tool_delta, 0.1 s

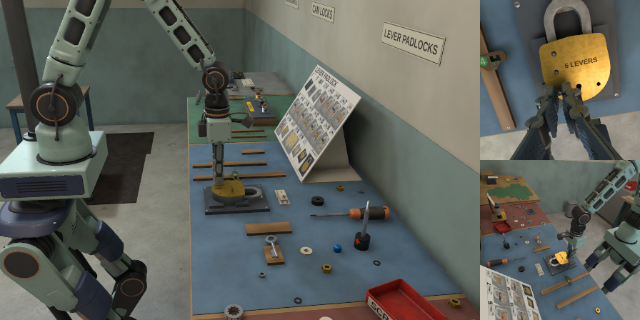R -53 529 1008, 0 100 1, 19 1 -98, 8. Base. Camera 590, 1 43 90, 100 -1 0

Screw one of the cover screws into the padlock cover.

R499499500500500512499 B500500500
